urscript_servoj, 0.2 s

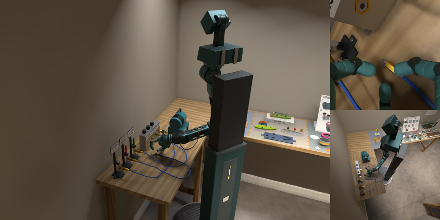R joints -75 -22 99 -87 -29 -85, 257 283 876, 42 43 -80, -57 -56 -60, 31, tips 0 -23 136, 20 12 137, -21 12 137. Torso joints 805. Base. Camera -1116 1014 1930, 78 -46 -43, -50 -86 1
servoj([-1.3078, -0.3907, 1.7310, -1.5212, -0.5081, -1.4909])
rq_move(202)
set_thumb([0.000, -0.023, 0.136])
set_index([0.020, 0.012, 0.137])
set_middle([-0.021, 0.012, 0.137])
set_torso([0.805])
set_base([0.000, 0.000, 0.0000])

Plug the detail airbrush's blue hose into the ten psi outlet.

servoj([-1.2944, -0.3863, 1.7158, -1.5450, -0.4860, -1.4697])
rq_move(203)
set_thumb([0.000, -0.023, 0.137])
set_index([0.021, 0.012, 0.137])
set_base([0.000, 0.000, 0.0002])
